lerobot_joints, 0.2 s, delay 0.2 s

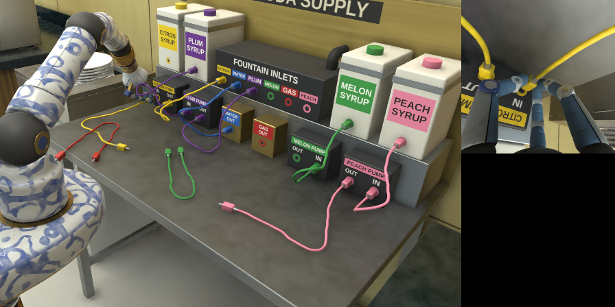R joints -27 57 17 61 -36 43 -39, 661 374 52, 44 9 -89, -10 99 5, 8, tips 0 -26 145, 5 2 147, -5 1 146. Torso joints 475. Base. Camera -230 -817 648, 66 57 -49, 67 -74 4
{"j1.pos": -27.2, "j2.pos": 57.0, "j3.pos": 16.9, "j4.pos": 61.5, "j5.pos": -36.4, "j6.pos": 42.5, "j7.pos": -38.5, "grip.pos": 6, "thumb_x.pos": 0.0, "thumb_y.pos": -26.1, "thumb_z.pos": 145.1, "index_x.pos": 4.5, "index_y.pos": 1.9, "index_z.pos": 146.6, "middle_x.pos": -5.0, "middle_y.pos": 1.0, "middle_z.pos": 146.0, "t1.pos": 475.2, "forward.pos": 0.0, "left.pos": 0.0, "turn_left.pos": 0.0}

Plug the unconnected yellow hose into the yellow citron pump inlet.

{"j1.pos": -26.6, "j2.pos": 59.7, "j3.pos": 17.7, "j4.pos": 56.1, "j5.pos": -35.8, "j6.pos": 44.6, "j7.pos": -41.1, "grip.pos": 20, "thumb_x.pos": 0.0, "thumb_y.pos": -0.6, "thumb_z.pos": 132.0, "index_x.pos": -28.5, "index_y.pos": -16.6, "index_z.pos": 114.1, "middle_x.pos": 27.5, "middle_y.pos": -16.1, "middle_z.pos": 114.9, "t1.pos": 475.2, "forward.pos": 0.0, "left.pos": 0.0, "turn_left.pos": 0.0}
